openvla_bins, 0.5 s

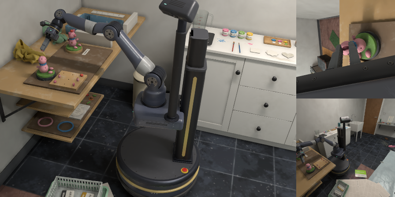R -616 -293 1975, -45 88 -16, -14 11 98, 17. Base. Camera 1095, 5 -82 -57

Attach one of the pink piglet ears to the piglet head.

128 134 127 128 128 128 31 128 128 128
